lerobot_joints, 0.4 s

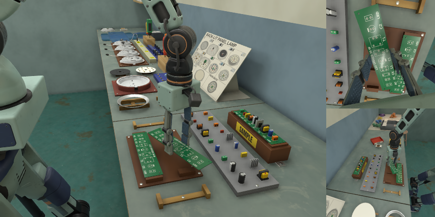R joints -14 38 -23 116 28 31 35, 462 -39 74, 0 0 -100, -90 -44 0, 49. Torso joints 401. Base. Camera 305 -591 467, 18 88 -45, 98 -20 0
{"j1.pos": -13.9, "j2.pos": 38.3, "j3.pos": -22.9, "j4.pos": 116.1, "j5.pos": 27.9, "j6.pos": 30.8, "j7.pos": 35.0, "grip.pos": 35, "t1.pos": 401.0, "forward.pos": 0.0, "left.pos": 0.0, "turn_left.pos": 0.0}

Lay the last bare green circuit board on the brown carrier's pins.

{"j1.pos": -23.2, "j2.pos": 42.5, "j3.pos": -26.0, "j4.pos": 115.0, "j5.pos": 36.2, "j6.pos": 30.1, "j7.pos": 57.9, "grip.pos": 31, "t1.pos": 401.0, "forward.pos": -0.1, "left.pos": 0.0, "turn_left.pos": 0.0}
